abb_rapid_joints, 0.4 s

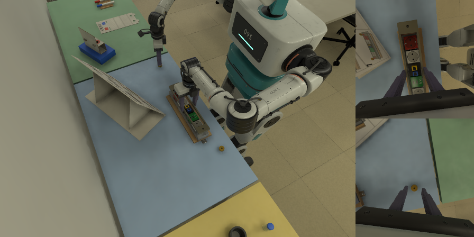R joints 103 76 -124 112 -96 68 -126, 380 -392 50, 0 0 -100, -31 -95 0, 47. L joints 89 12 -101 102 87 -79 3, 377 -6 87, 0 0 -100, -100 -6 0, 58. Torso joints 387. Base. Camera 675 532 947, -22 -48 -85, -91 40 1
T_ROB_R: MoveAbsJ [102.7,76.1,-124.3,111.6,-95.5,68.2,-126.4], vmax, fine, tool0;
T_ROB_R: g_MoveTo 46.7;
T_ROB_L: MoveAbsJ [88.9,12.5,-100.8,102.0,86.7,-79.4,3.2], vmax, fine, tool0;
T_ROB_L: g_MoveTo 58.3;
Set_torso [387.0];
Set_base [0.0,0.0,0.0];

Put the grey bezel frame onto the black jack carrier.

T_ROB_L: MoveAbsJ [88.2,12.5,-101.3,101.9,85.9,-78.9,3.3], vmax, fine, tool0;
T_ROB_L: g_MoveTo 48.3;
